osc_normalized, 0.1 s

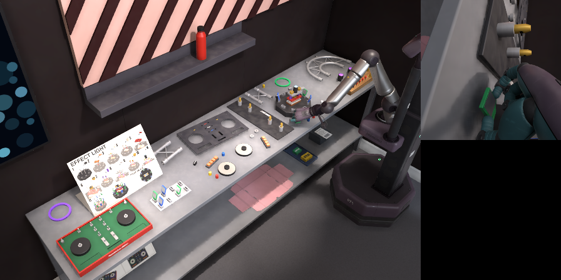R 425 427 16, 61 -25 -75, 40 92 2, 17, tips 17 24 106, 17 67 108, 7 44 65, -10 42 58, -21 41 52. Base. Camera -720 2075 1588, 57 -48 -67, -65 -76 -1

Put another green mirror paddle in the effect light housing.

[0.000, 0.000, 0.004, 0.000, 0.000, 0.000, 0.69, 0.000, 0.000, 0.000, 0.000, 0.000, 0.000, 0.000, 0.000, 0.000, 0.000, 0.000, 0.000, 0.000, 0.000, 0.000, 0.000, 0.000, 0.000]
